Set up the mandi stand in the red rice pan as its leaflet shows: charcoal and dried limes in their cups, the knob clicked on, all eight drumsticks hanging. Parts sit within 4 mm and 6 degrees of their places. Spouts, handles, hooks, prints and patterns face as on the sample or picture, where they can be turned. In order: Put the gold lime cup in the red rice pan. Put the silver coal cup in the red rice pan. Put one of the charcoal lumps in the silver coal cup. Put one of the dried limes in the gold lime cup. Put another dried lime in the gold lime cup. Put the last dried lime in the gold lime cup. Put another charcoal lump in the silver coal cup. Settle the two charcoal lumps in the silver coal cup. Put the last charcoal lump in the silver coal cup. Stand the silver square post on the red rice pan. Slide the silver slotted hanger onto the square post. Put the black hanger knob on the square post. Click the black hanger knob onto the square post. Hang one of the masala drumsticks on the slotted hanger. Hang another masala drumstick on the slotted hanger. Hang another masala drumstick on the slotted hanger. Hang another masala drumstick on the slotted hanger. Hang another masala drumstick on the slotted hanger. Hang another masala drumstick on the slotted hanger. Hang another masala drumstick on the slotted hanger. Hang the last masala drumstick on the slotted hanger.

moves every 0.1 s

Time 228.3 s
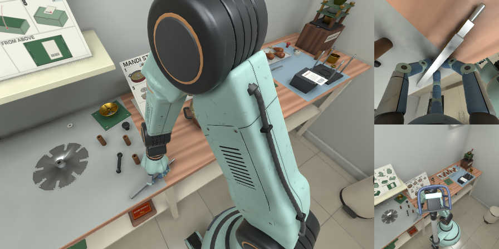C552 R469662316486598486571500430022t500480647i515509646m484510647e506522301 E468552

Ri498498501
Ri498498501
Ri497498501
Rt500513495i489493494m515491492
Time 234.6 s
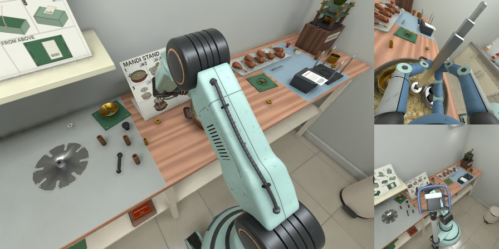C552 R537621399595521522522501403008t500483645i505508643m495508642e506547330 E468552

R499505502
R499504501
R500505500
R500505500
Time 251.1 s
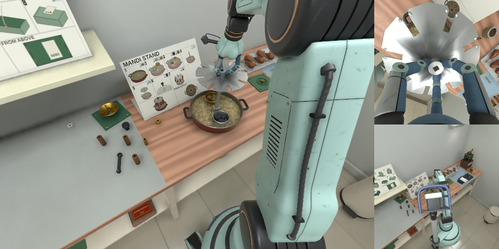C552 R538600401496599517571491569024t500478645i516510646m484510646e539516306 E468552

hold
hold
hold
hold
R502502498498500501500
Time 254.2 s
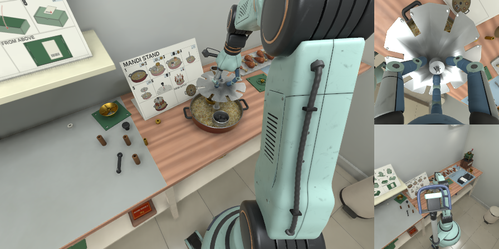C552 R539612400495599513572495570044t500469646i526515646m475515646e539518311 E468552

Rm499501501
hold
hold
hold
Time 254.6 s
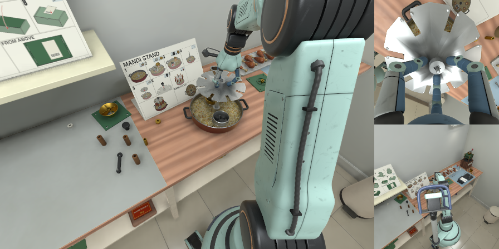C552 R539612400495599513572495570044t500471647i526515646m475515647e539518311 E468552

R500496500t500495500i503502500m495502500
R500491500m494503500
R500484500m496502500
R499479499
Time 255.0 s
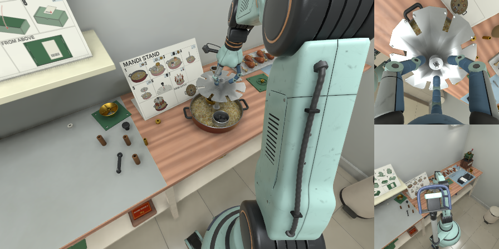C552 R539607399495599513572495570053t500466647i529517646m470517647e539517310 E468552

R492476494500501501500
R481477489500502501500
R467486484499503502500
R455496482499503503500
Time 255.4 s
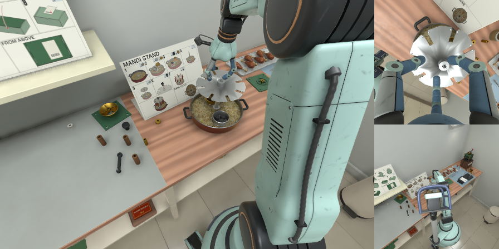C552 R528599394493599513574497567053t500466647i529517646m470517647e537514304 E468552

R451506485499503503500
R451513489499503503500
R451517492499503504500
R451520493500502504500
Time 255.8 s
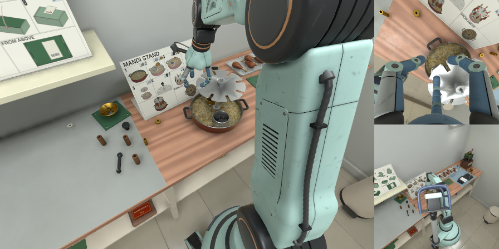C552 R506605390489599512577501564053t500466647i529517646m470517647e532514302 E468552

R451522493501502504500
R453523493501502504500
R454526493500503504500
R456527492500503504500
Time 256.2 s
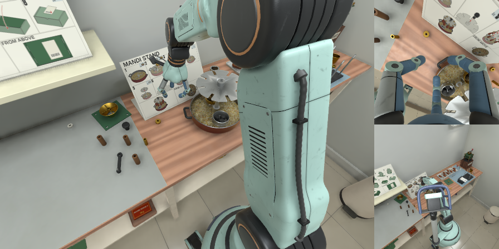C552 R488615387485598513579504561053t500466647i529517646m470517647e525517305 E468552

R457529490501502504500
R458530488501502504500
R459530488500503504500
R458529489500503504500
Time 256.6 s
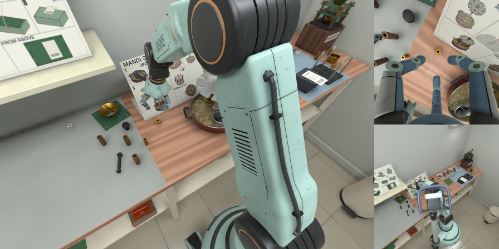C552 R466629382480597515582508557053t500466647i529517646m470517647e517522309 E468552

R456527489501503504500
R455525490500503504500
R456523491500502504500
R459521493500502504500
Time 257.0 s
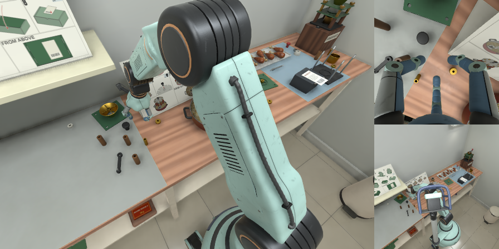C552 R446640378475596516583512554053t500466647i529517646m470517647e507529313 E468552

R465517496500502504500
R470516497
R476515498500501502500
R482514499500501502500
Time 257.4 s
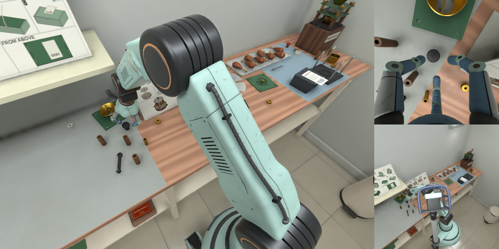C552 R434647377473595516584515552053t500466647i529517646m470517647e499536315 E468552

R489511500
R494508501
hold
hold
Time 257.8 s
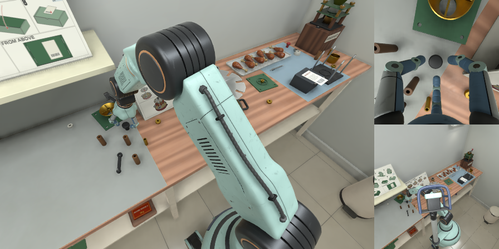C552 R431650377472595516584516552053t500466647i529517646m470517647e496539316 E468552

hold
R500500500
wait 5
R499505500
R498510500
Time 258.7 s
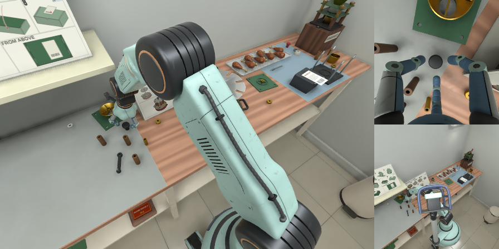C552 R431651377472595516584516552053t500466647i529517646m470517647e496539317 E468552

R497513501
R496513501
R497510501
R498507501
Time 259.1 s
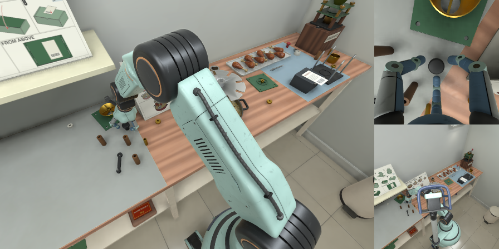C552 R430656378472595516584516552053t500466647i529517646m470517647e494543318 E468552

R499504501
hold
hold
Rt500506500i496498500m505497500
hold
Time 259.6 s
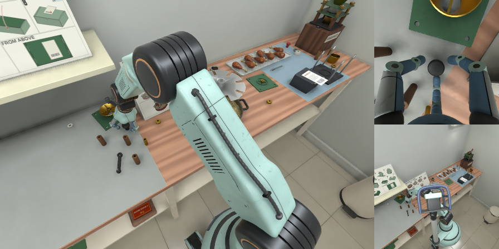C552 R429657378472595516584516552051t500467647i529517646m471517647e493543319 E468552

Rt500506500
Rt500506500i496498500m505497500
Rt500505500i496498500m505497500
Rt500506500i496498500
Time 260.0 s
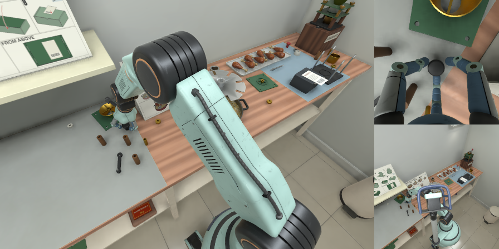C552 R429657378472595516584516552037t500475647i524514646m477513647e493543319 E468552

Rt500506500i496498501m505497500
Rt500506500i497498501m505497500
Rt500501500i496497500m502499500
Rt500503498i497498498m503498498
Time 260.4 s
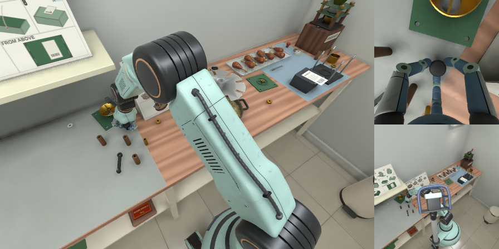C552 R429657378472595516584516552031t500479647i522513647m480512647e493543319 E468552

Rt500506497i492495496m508495496
Ri494497497m507496497
Rt500505498i495497498m505497498
hold
hold
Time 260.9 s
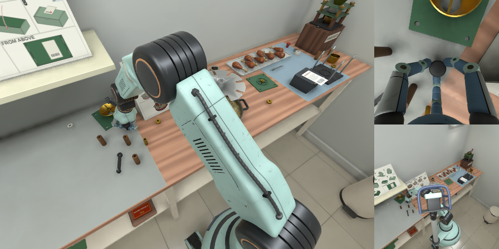C552 R429657378472595516584516552029t500480647i521512647m481511646e493543319 E468552

R500497500
R501494500
R506488500
R513482501
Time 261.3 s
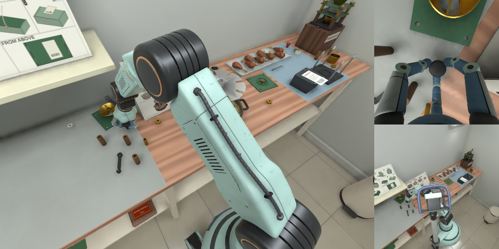C552 R431654378472595516584516552029t500480647i521512647m480511646e495541318 E468552

R524477503
R533476504
R540474506
R543474508
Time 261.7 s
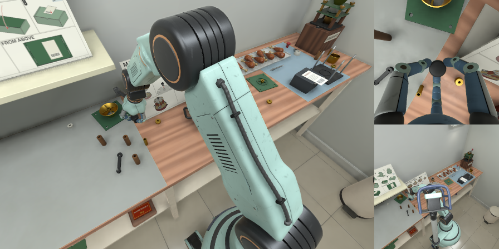C552 R444644380471594516584516552029t500480647i521512647m480511646e504532315 E468552

R544474509i494497498m505496498
R543473510t500506498i494496497m506496497
R541472511i493496497
R540471512
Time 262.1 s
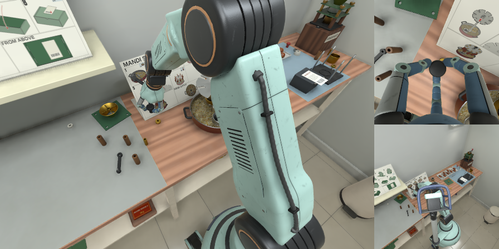C552 R464632384471594516584516552029t500480647i520512646m481511646e516523311 E468552

R540470513500499500500
R540469513m506496498
R541469512
R541471512
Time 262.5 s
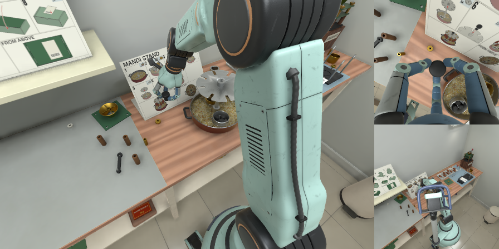C552 R481618389471594516583517553029t500480647i520512646m480511646e525518307 E468552

R542472511
R542474510
R544475510
R546477509t500505498i495496498m506497498
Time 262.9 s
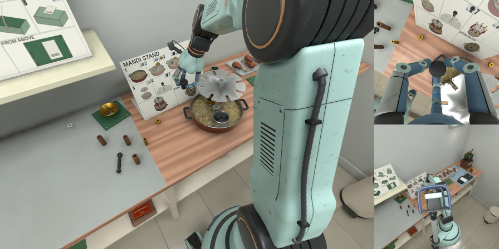C552 R501606393471594516583517553029t500480647i520512646m480511646e533515304 E468552

R547479508m505497498
R546480508m506497498
R543483508m505497498
R541485508499499499500t500504498i496497498m504497498
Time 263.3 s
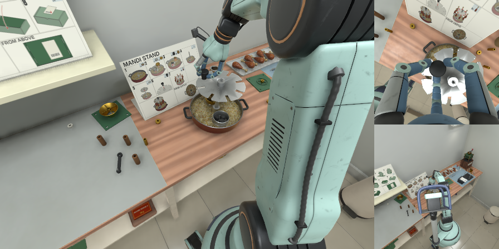C552 R521597397471594516583516553029t500480647i521512646m480511646e538514303 E468552

R536489506i495497498
R532492506500500500500
R526497505m504497499
R520501503i496497498
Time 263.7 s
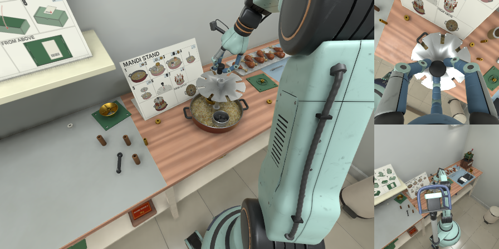C552 R535594399471594515583517554029t500480646i521512646m480511646e543515305 E468552

R513505502
R506506501
hold
R500501500
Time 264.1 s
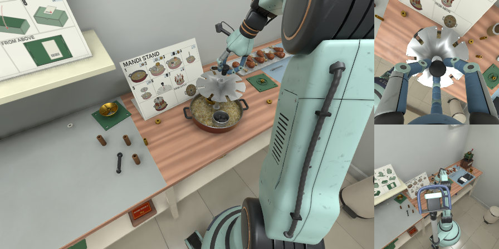C552 R539595399471595515583517554029t500480646i521512646m480511647e544515306 E468552

hold
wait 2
R499504500
R498508500
R497509500
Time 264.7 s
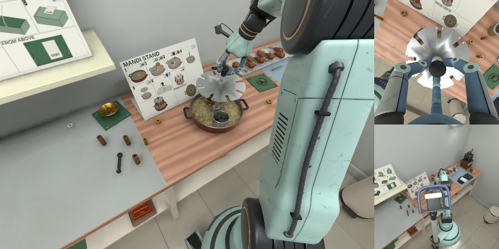C552 R539597399471595515583517554029t500480646i521512646m480511647e544516307 E468552

R498508501
R499508500
R500507500
R500506500
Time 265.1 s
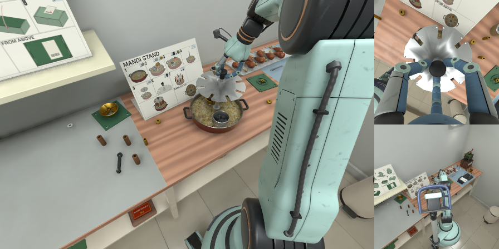C552 R538601399471595515583517554029t500480646i521512646m480511647e544516308 E468552

R500506500
R500506500
R500505500
R500503500
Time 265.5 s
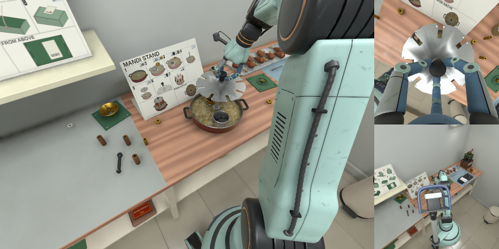C552 R538603399471595515583517554029t500480646i521512646m480511647e544517309 E468552

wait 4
Rt500502499i498498499m502498499
Rt500501500i499500500m501500500
Rt500498500i502501500m498501500
Rt500496500i504502500m496502500
Rt500488500i510505500m491505500
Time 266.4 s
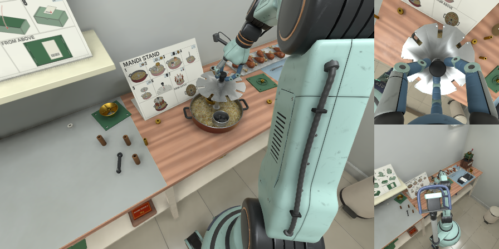C552 R538604400471595515583517554033t500477647i523513646m478512647e544517309 E468552

Rt500487500i509505500m491505500
Rt500491500i505503500
hold
hold
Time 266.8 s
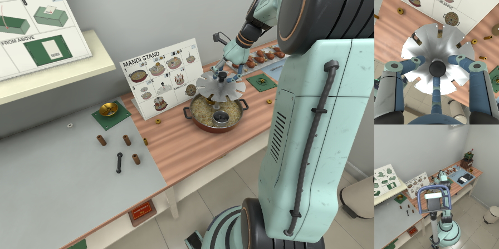C552 R538603400471595515583517554054t500465647i530517646m470517647e544517309 E468552

hold
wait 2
R500500500499500498500
R500500500498500496500
R499499501496500493500
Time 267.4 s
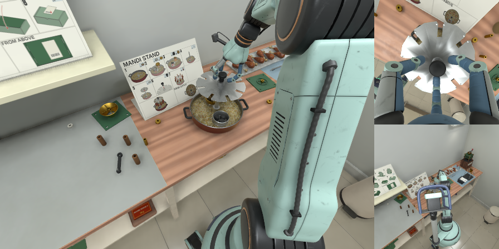C552 R538603399475596513584514553054t500465647i530517646m469517647e543517309 E468552

R499499502495500490500
R499499502494500488500
R499499501493499488500
R499499501494499490500
